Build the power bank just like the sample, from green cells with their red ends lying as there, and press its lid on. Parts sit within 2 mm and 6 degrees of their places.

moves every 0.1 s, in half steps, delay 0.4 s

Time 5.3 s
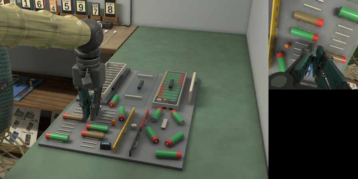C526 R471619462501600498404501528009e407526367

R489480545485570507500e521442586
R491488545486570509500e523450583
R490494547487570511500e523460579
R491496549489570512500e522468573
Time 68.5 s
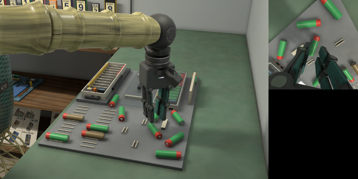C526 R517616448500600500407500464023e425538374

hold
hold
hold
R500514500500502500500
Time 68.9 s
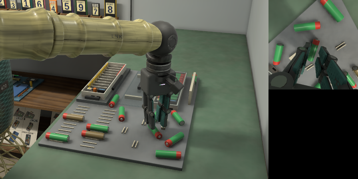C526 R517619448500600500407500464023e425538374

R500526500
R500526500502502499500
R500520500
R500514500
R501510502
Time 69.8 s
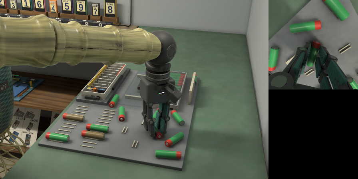C526 R517625448500600500406500465023e426540373

hold
hold
hold
hold
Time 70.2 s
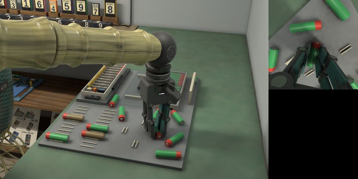C526 R517625448500600501406500465018e426541373

R500500500498500501493
hold
R500500500500500500504
hold
hold
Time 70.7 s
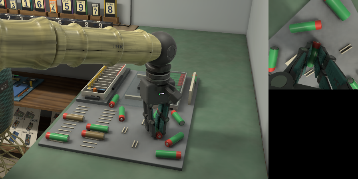C526 R518625448500600500406500465017e427541373

hold
R499486503
R498472507500498500500
R494460521499496498500
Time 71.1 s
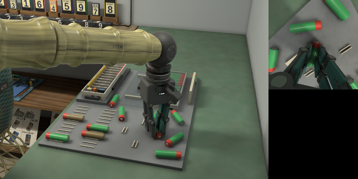C526 R518625447500600500406500465017e427541373

R489454537499494498500e500480513
R483456558501492497500e504480520
R476466575502490499500e511478528
R469482594501484497500e519480534
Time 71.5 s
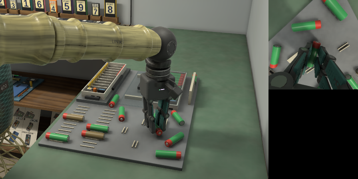C526 R517620449500600500407500464017e426538374

R466490608503478495500e524484536
R465498612506472494500e527490538
R465500612508466491500e526496536
R463500613508460491500e530504534
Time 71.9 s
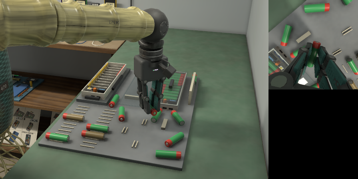C526 R511613468503600501411503454017e428534380

R463500613510456492500e532508534
R466500614512454492500e535512535
R465500612512454492500e537516536
R465500612513456494500e538518540
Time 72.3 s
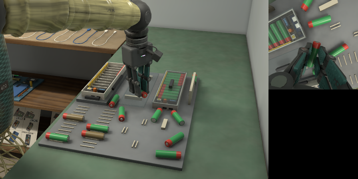C526 R504613490507600506424509435017e434532389

R466500614511460496500e541518548
R466500614510466497500e541516556
R467500612510472497500e539512563
R467502605508480498500e536506566
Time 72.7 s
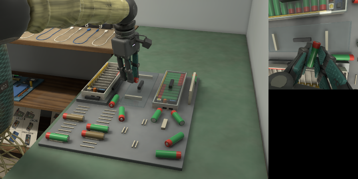C526 R496613515509598516451519415017e442534398

R470500596506486498500e530502566
R476502581504490499500e524500562
R481506565504492499500e520504548
R489512544
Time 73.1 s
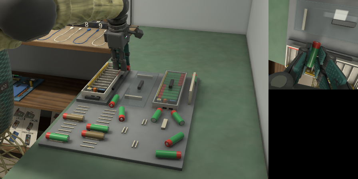C526 R489613539507597523470524408017e451536412

R493516523502498499500
R495512510
hold
hold
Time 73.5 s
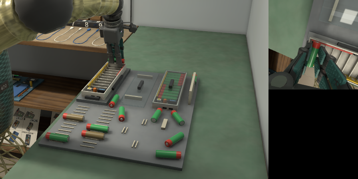C526 R485615554506596526476526406017e455536423

hold
hold
hold
hold
R502500499
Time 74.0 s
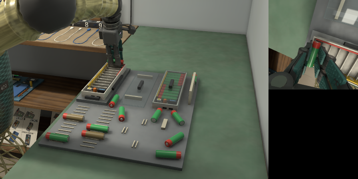C526 R484616555506596526477527407017e456537424

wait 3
R497500499
R497502499
R499506498
R500512500
R500510500
R498506501
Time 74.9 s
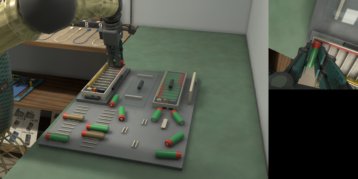C526 R484616554506596526476527407017e456537424

hold
R500500500500500500510
R500500500500500500505
R500500500
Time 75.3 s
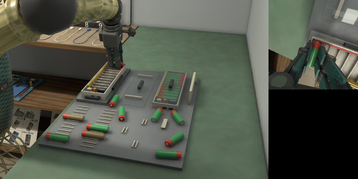C526 R484618554506596526476527407017e456537424

hold
hold
hold
R501486497
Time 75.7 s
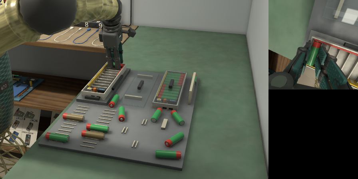C526 R484618554506596526476527407023e456537424

R502474493500500500506
R506472473e489496474
R514478451498500501500e486504456
R521486430e483510440
R525494416498498501500e478512432
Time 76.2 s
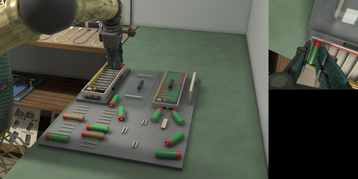C526 R484616554506596526476527407023e455536423

R531500402496498501500e473514423
R534502392494498502500e470518421
R535500388494498502500e466518423
R533500388492496502500e464514428
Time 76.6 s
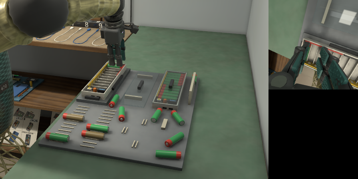C526 R488612542506597525477526406029e451538411

R533498388492496501500e464514436
R535498388490496501500e466514442
R535500388488494502500e466510448
R535500388488494502500e468510454
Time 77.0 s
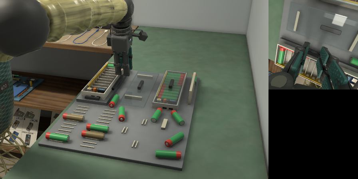C526 R496613515504598522479522405029e444542394

R535498388488494502500e469512455
R535498388488494502500e471508461
R535500388488494502500e470506466
R538500389487496500500e472510467
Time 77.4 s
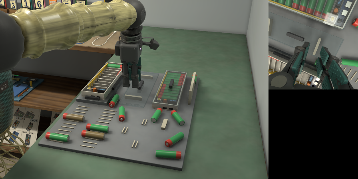C526 R503612490502599515482515403029e436545381

R538500389489496499500
R535500388492496501500
R535498388492496501500e474510471
R536498390e476514472
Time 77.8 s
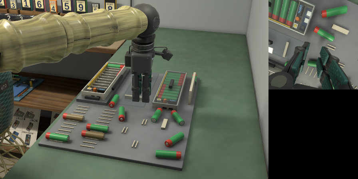C526 R510612468501600508486508401029e430548372

R533500395494498500500e479514475
R530504404e483514480
R524514425e489514485
R518522444496500499500e492514488
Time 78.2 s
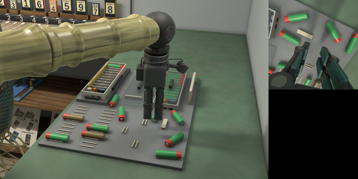C526 R518612443500600503489503401029e423551365

R512526467
R506524486
R501514497
hold
